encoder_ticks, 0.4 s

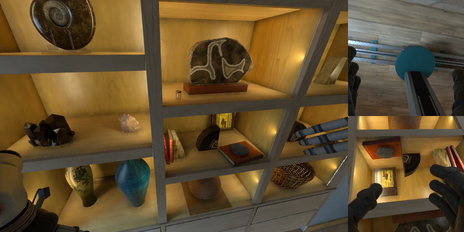R joints 74 127 -45 127 -62 67 97, 332 -469 1252, 67 9 -74, -6 100 6, 66, tips 0 -43 145, 23 41 146, 0 41 146, -23 40 146. L joints 103 57 -101 128 -85 80 -19, 384 213 1014, 5 -9 -99, 1 -100 9, 126, tips 0 76 145, 23 -74 147, 0 -74 147, -23 -74 147. Torso joints 706. Base. Camera 138 -25 1468, 87 -24 -43, -27 -96 0
2893,3493,1541,3491,1339,2807,3146,66,0,-43,145,23,41,146,0,41,146,-23,40,146,3220,2696,899,3510,1076,2954,1836,126,0,76,145,23,-74,147,0,-74,147,-23,-74,147,706,0,0,2048

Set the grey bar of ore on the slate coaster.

2889,3492,1548,3493,1339,2808,3152,66,0,-42,145,23,41,146,0,41,146,-23,41,146,3220,2701,899,3509,1076,2953,1831,126,0,76,145,23,-74,147,0,-74,147,-23,-74,147,706,3,34,2072
